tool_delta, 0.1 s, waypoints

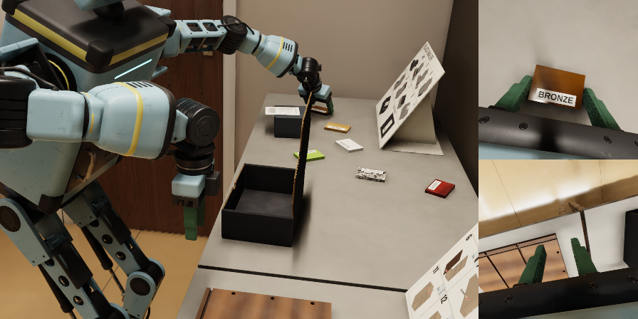R -76 525 821, -1 100 0, 21 0 98, 40. L 314 652 1847, 34 82 46, 79 1 -61, 81. Base. Camera 669, 1 43 90, 100 -1 0

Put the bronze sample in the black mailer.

R500500500500499500500 L500500499500500500481 B500500500
